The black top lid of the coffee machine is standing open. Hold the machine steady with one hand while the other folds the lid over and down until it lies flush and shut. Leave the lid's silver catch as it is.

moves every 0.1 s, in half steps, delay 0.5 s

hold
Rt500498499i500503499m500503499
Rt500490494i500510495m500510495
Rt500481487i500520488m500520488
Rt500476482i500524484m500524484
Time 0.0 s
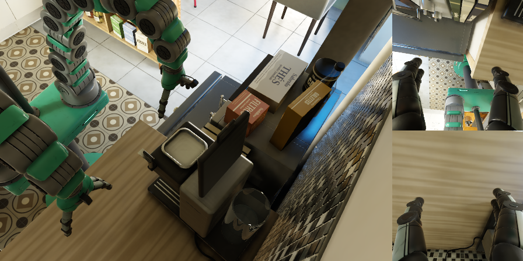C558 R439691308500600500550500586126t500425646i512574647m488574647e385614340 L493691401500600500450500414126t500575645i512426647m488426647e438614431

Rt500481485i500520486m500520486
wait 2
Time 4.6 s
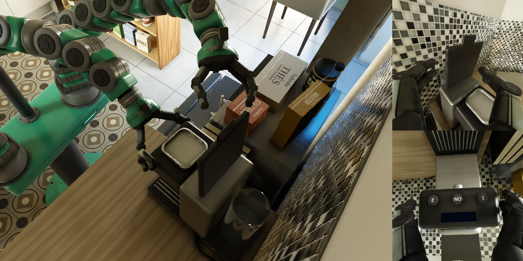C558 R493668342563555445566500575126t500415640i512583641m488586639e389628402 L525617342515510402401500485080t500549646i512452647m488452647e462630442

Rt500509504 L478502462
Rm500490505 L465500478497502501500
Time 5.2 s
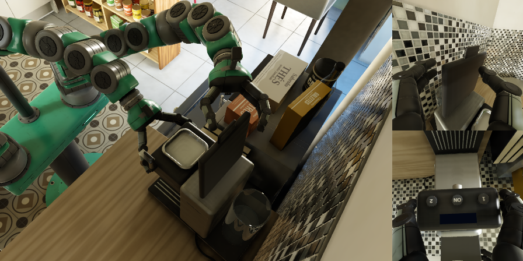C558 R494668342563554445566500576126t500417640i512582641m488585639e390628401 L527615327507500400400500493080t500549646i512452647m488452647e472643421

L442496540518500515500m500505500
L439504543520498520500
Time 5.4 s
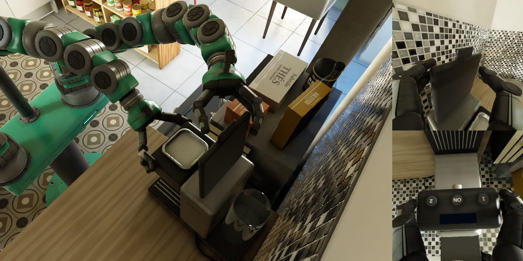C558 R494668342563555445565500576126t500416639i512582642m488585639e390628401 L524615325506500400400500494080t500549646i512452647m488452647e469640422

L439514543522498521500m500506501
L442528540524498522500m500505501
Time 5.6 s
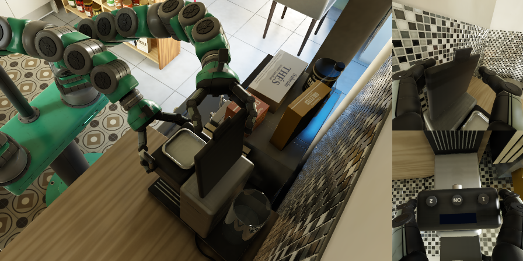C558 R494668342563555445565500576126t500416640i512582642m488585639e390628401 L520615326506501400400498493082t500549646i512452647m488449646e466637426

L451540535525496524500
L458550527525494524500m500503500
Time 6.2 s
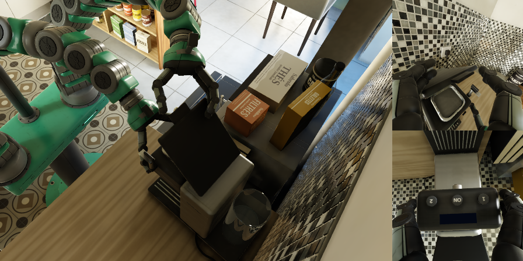C558 R494668342563555445565500576126t500417640i512582641m488585639e390628401 L502619338507521403403480489080t500549646i512452647m488452647e451620445

L492544499513498511500m500499500
L494538498508498507500
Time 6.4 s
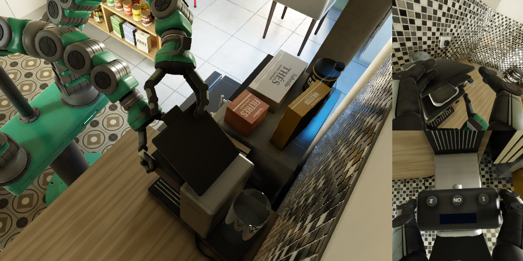C558 R494668342563555445565500576126t500417640i512582641m488585639e390628401 L497626342507532406406471483079t500550646i512452647m488454647e445616449

L498534499
L500522500m500498500
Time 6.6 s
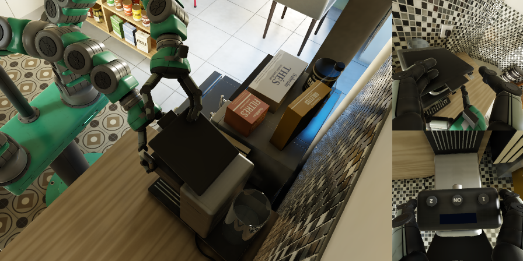C558 R494668342563554445565500576126t500417640i512582641m488585639e390628401 L495631342507538408408467480079t500550646i512452647m488454647e444616449

L498516499
Lm500493501
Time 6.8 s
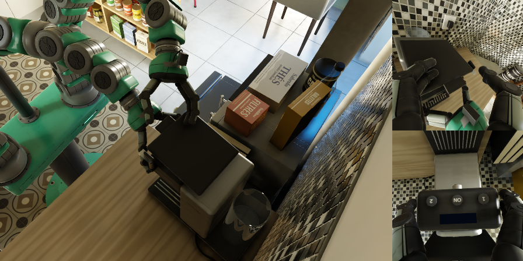C558 R494668342563554445565500576126t500417640i512582641m488584640e390628401 L494636343506543410410464476079t500550646i512452647m488454646e443615448

Lm500491501
Rt500507504i500496502m500491505 Lm500490501
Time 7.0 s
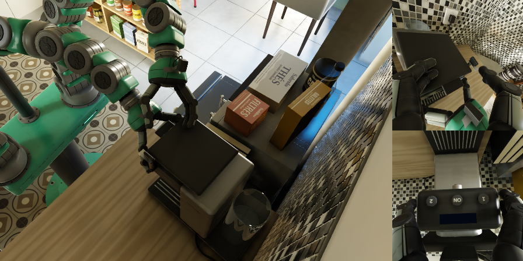C558 R494668342563554445565500576126t500417640i512582641m488584640e390628401 L493639343506545411411463475079t500550646i512452647m488454646e443615447

Rt500503501i500498501m500496502 L497496501m500489501
Rt500500499i500501500m500501500 L498476506m500488501
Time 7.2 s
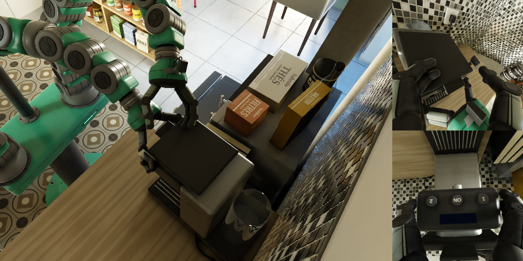C558 R494668342563554445565500576126t500417640i512582641m488584640e390628401 L494640343507545411410464475077t500550646i512452647m488458646e442615448

R493498506t500499499i500501499m500501499 L498452527m500488500
R481494516t500498499i500502499m500501499 L498440551m500499500
R462490533t500497498i500502498m500501498 L498442574m500504500
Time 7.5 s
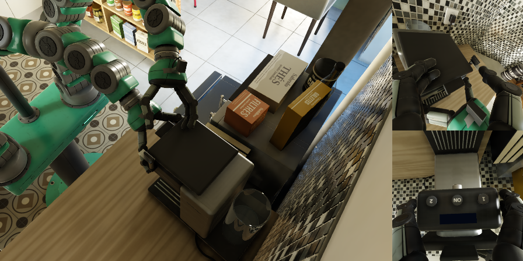C558 R494668342563554445565500576126t500417640i512582641m488584640e390628401 L494640343507545411410465475078t500550646i512452647m488458646e442615448

R446488546t500494496i500507495m500505497e447502549 L494450590m500506500
R439490554t500488491i500514491m500513493 L493458598
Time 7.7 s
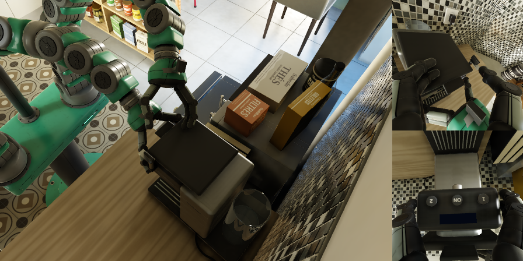C558 R494668342563554445566500576126t500416640i512582641m488585639e390628401 L493640343507545411410465475078t500550646i512452647m488456647e442615447

R439490554t500486489i500516490m500514492 L494468596
R447488550t500489491m500511493 L496480578
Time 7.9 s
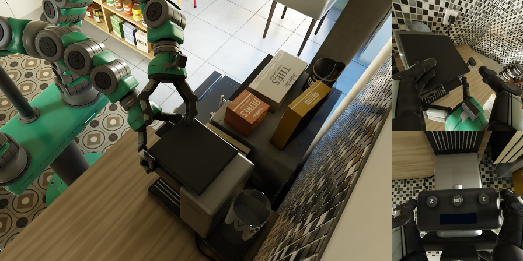C558 R493669342563555445566500575126t500416639i512584641m488587638e389628401 L493635345506546411410463475083t500550646i512452647m488447647e441614448

R457492539i500507496 L497488552
R474496524t500497498i500503498 L499494530
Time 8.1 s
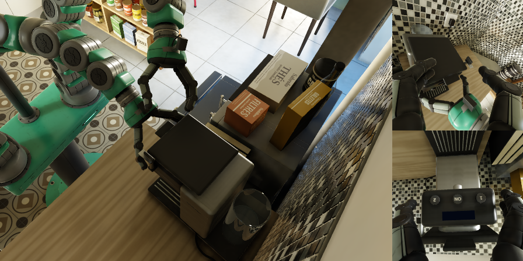C558 R488667346564554445565500576126t500414638i512585640m488587638e383628407 L493628355506546411411463475082t500549646i512452647m488449647e439611456

R488498508
L499500502
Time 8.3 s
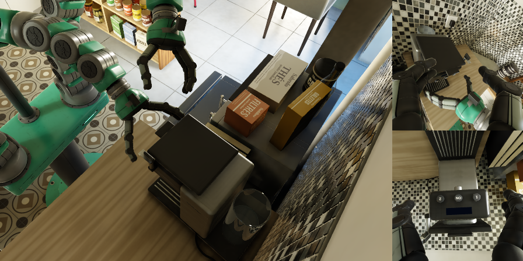C558 R483667350564554445566500575126t500410635i512590637m488591635e379628410 L492625363507545411411463474081t500549646i512452647m488451647e438610460

hold
hold
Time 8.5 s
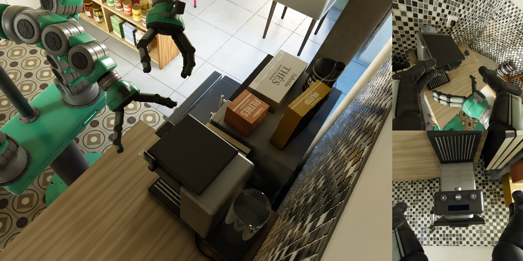C558 R478665356564554445565500576126t500401628i512600630m488600630e373628414 L491622371507545411411463475080t500549646i512452647m488452647e436610467

hold
hold
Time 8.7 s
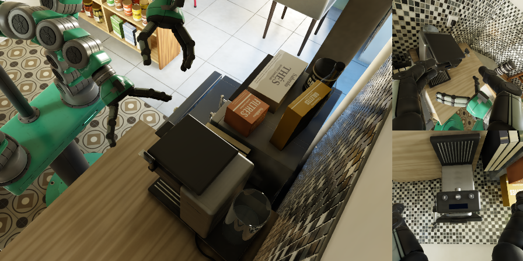C558 R474664359564554445566500575126t500398626i512603629m488602629e370628416 L491622375506545411411463475080t500549646i512452647m488452647e436610469

hold
hold
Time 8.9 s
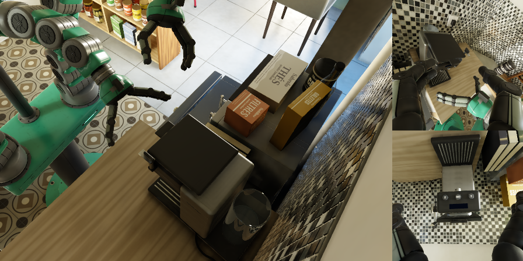C558 R474664359563554445566500575126t500398626i512602629m488602629e370628416 L491622375506545411411463475080t500549646i512452647m488452647e436610469

hold
hold
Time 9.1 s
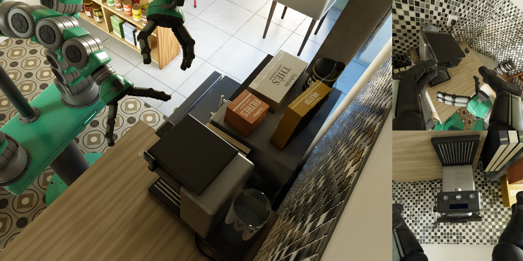C558 R474664359563555445566500575126t500398626i512602629m488602629e370628416 L491622375506545411411463475080t500549646i512452647m488452647e436610469

hold
hold
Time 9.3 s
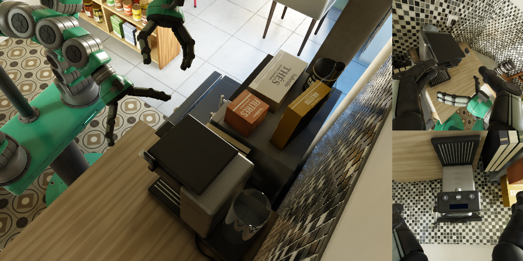C558 R474664359563555445566500575126t500398626i512602629m488602629e370628416 L491622375506545411411463475080t500549646i512452647m488452647e436610469

hold
hold
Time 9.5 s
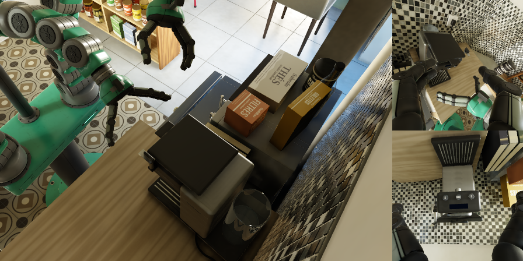C558 R474664359563555445566500575126t500398626i512602629m488602629e370628416 L491622375506545411411463475080t500549646i512452647m488452647e436610469

done
